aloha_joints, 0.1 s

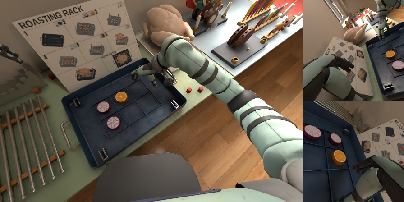R joints 56 33 -36 109 91 -94 22, 478 -21 95, 1 0 -100, 33 94 1, 80, tips 12 -7 104, 18 86 105, 3 85 105. L joints 14 83 23 109 138 -91 14, 439 365 255, -4 -19 -98, -77 64 -9, 80, tips 13 7 104, 18 -86 105, 3 -85 105. Torso joints 177. Base. Head -6 50. Camera 175 -7 514, 46 -7 -89, -11 -99 2
[0.240, 1.450, 0.403, 1.904, 2.410, -1.594, 0.250, 0.99, 0.013, 0.007, 0.104, 0.018, -0.086, 0.105, 0.003, -0.085, 0.105, 0.979, 0.582, -0.623, 1.910, 1.580, -1.647, 0.392, 0.99, 0.012, -0.007, 0.104, 0.018, 0.086, 0.105, 0.003, 0.085, 0.105, 0.177, 0.000, 0.000, 0.000, -0.112, 0.877]

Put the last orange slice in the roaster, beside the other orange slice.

[0.240, 1.451, 0.403, 1.904, 2.410, -1.595, 0.250, 0.99, 0.013, 0.007, 0.105, 0.018, -0.086, 0.105, 0.003, -0.085, 0.105, 0.921, 0.703, -0.544, 1.921, 1.700, -1.644, 0.276, 0.99, 0.012, -0.008, 0.105, 0.018, 0.086, 0.106, 0.003, 0.085, 0.105, 0.177, 0.000, 0.000, 0.000, -0.112, 0.877]
